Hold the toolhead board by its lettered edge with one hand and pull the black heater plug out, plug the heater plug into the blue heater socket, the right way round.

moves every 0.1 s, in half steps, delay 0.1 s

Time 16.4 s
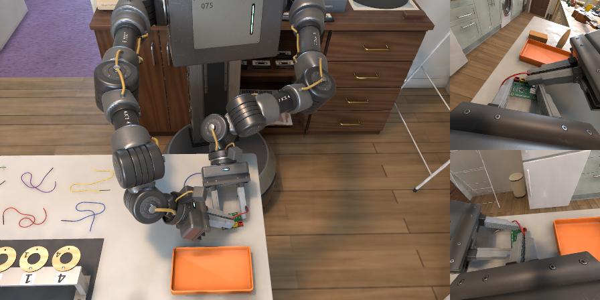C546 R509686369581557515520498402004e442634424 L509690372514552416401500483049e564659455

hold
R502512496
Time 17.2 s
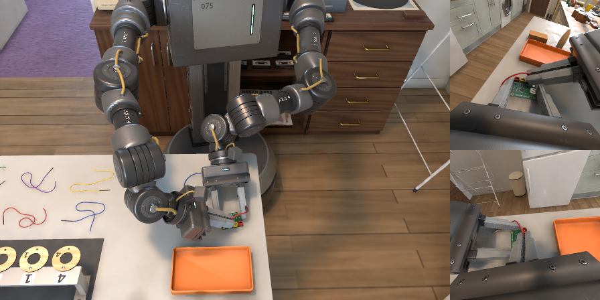C546 R509686369580558515520498402004e442634424 L509690372514552416401500483049e564659455

R502502496 L502514501
R502504496501500498510 L502506501506500500510
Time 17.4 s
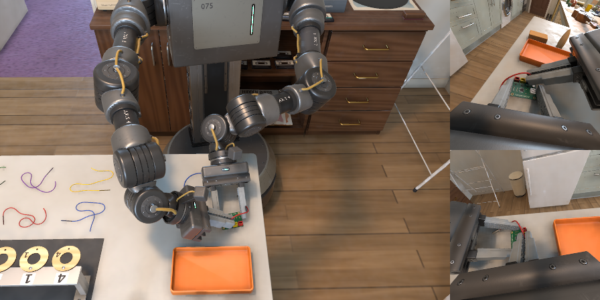C546 R509686369580558515520498402004e442634424 L509690372514552416401500483049e564659455

L502504501506500500507
hold
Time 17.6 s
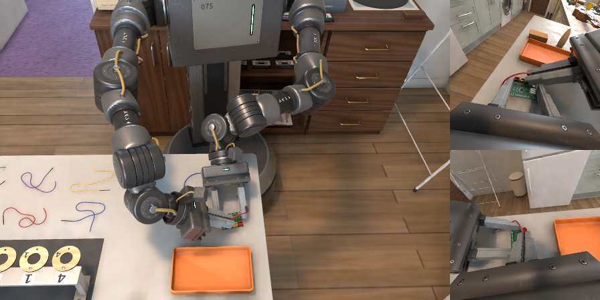C546 R509686369580558516520499402005e442634424 L509690372514553416401500483051e564659455

hold
R497500501 L497502501
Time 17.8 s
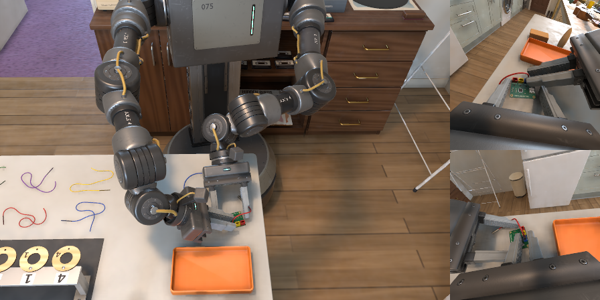C546 R509687368580558516520499402014e442634424 L509690372514554417401500483059e564659455

R492496499 L495498507
R484488498 L493492517
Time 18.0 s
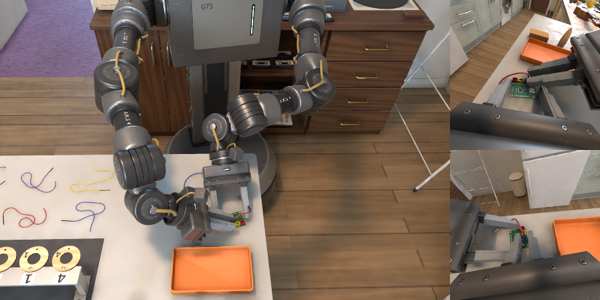C546 R509686369580558515520499402014e442634424 L509690372514554417401500483059e563660455

R468472493 L492480536
R454456492 L490468550
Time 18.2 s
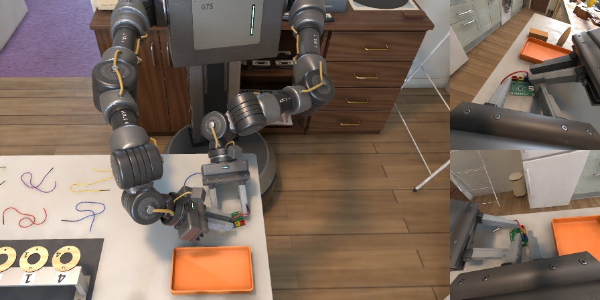C546 R506684368580558515520499402014e440632424 L508688375514555417401500483056e563662456

R436444487 L487456557
R426438485500500500531 L488446556500498500519
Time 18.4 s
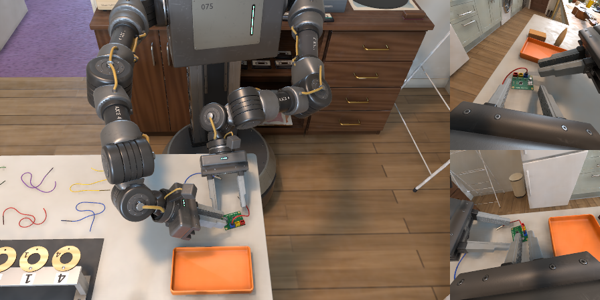C546 R501679367580558515520499402014e437629424 L507684381514555417401500484056e561667458

R426438485 L490436546
R434446488 L495432534e446542526
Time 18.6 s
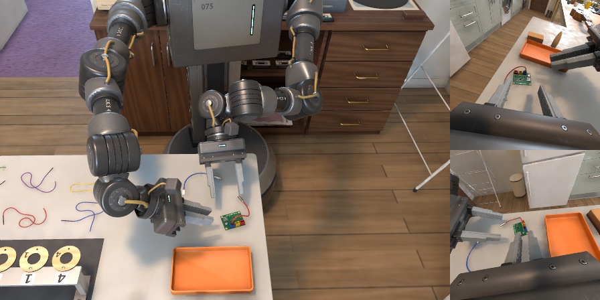C546 R495674365580558515519499402014e436626425 L506680385514555417401500484056e558670459

R452460491 L497442523e465526518
R468474493 L500458515e481514509
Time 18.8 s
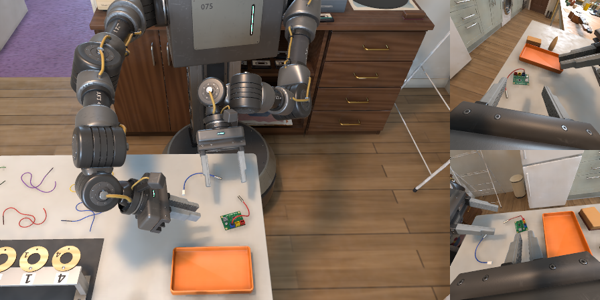C546 R488668364580558515519499402015e432622425 L506672388514555418401500483075e551675463

R486488497 L501478509
R494496500
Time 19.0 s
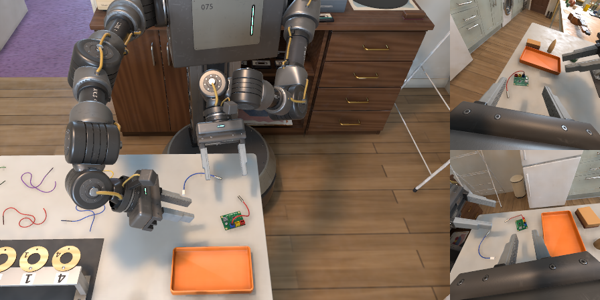C546 R486667364580558515520499402044e432621425 L506669389514555418401500483075e550676463

hold
hold
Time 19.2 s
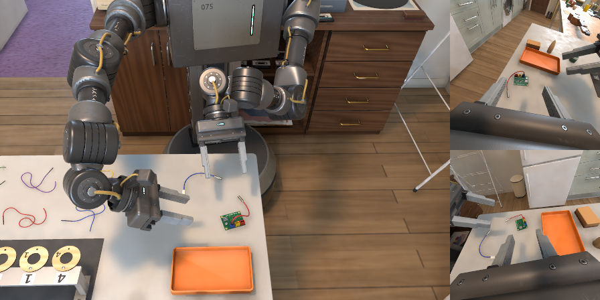C546 R486667364580558515520499402045e432621425 L506669389514555418401500483075e550676463

R502500501
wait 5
R501498503
hold
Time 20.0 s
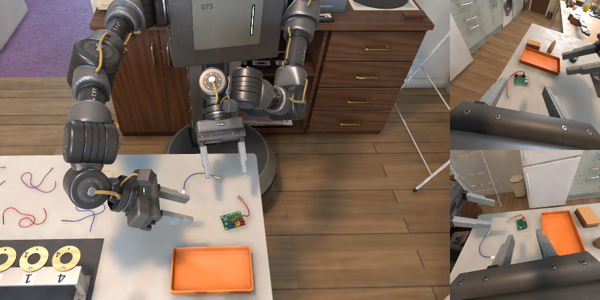C546 R486667364580558515520499402045e432621425 L506669389515555417401500483075e550676463

hold
L500498500
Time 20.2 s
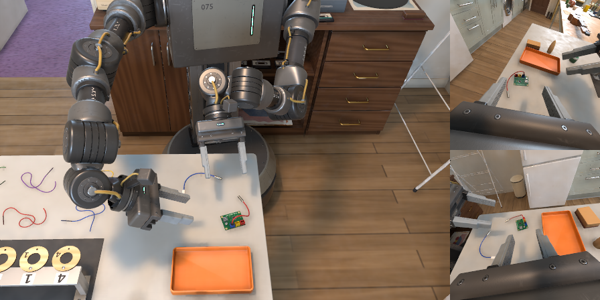C546 R486667364580558515520499402045e431620426 L506669389515555417401500483075e550676463

hold
hold
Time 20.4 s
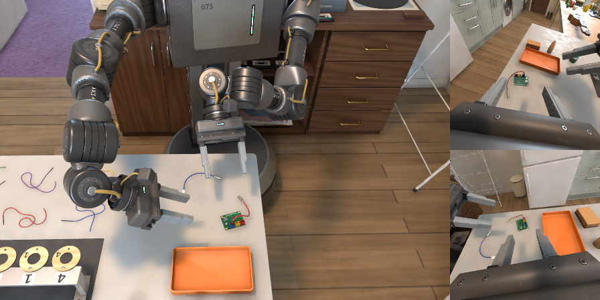C546 R486667364580558515520499402045e431620426 L506669389515555417401500483075e550676463

hold
hold
